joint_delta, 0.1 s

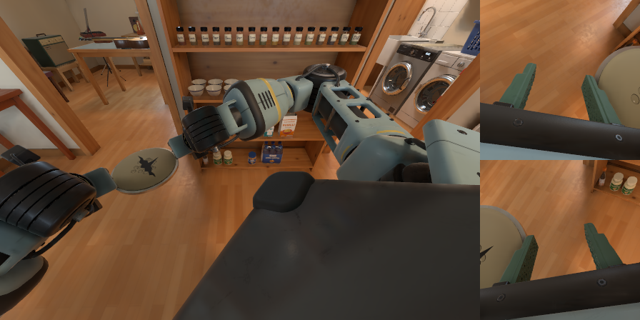R joints 129 60 -98 132 -137 86 90, 540 -284 142, 71 -20 -67, -26 -97 1, 60. L joints 106 9 -72 100 -150 92 66, 598 -46 141, 73 -13 -68, -19 -98 -2, 59. Torso joints 330. Base. Head -54 44. Camera 187 -67 455, 42 -59 -69, -81 -58 0

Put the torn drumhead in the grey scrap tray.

R499496503501500487502503 L498494502502504489500503 B509495506
